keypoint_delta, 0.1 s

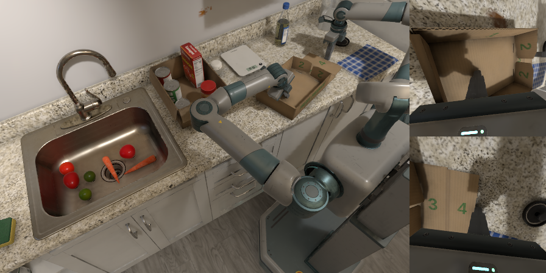R 572 951 1170, 1 100 1, 70 -1 71, 0. L 313 948 912, 36 85 37, 60 -52 61, 0. Base. Camera 1113, -7 81 59, 100 8 0

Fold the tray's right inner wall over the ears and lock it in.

R500484501488498488494500495 L502518502500502499494505493 B500500500
